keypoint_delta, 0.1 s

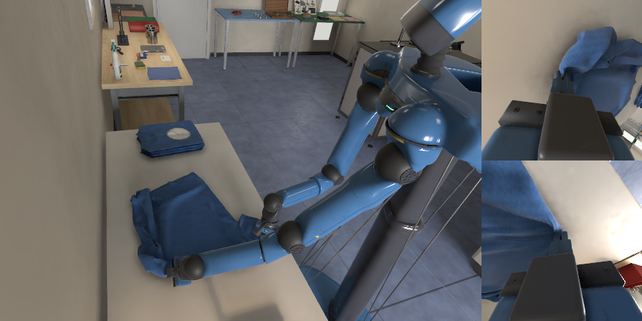R 200 1039 783, -4 96 -29, 88 -10 -46, 2. L -152 1040 654, -43 82 39, -21 -50 84, 4. Base. Camera 1061, 6 60 80, 99 -10 0

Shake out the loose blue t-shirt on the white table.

R500500500504500498496501502 L500500500492482531507520468 B500500499
